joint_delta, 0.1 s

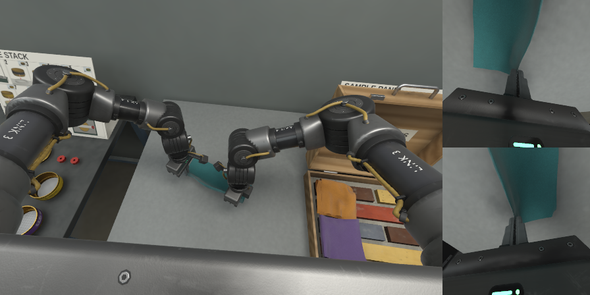R joints 69 2 -114 93 -67 -23 116, 377 -31 53, 0 0 -100, 91 -41 0, 2. L joints 75 19 -119 90 -56 -14 46, 464 167 52, -1 0 -100, -91 41 1, 2. Torso joints 935. Base. Head 4 57. Camera 120 5 777, 54 4 -84, 7 -100 0

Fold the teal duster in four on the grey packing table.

R485492494492505488501510 L488507495511510479500515 B500500500 E501501
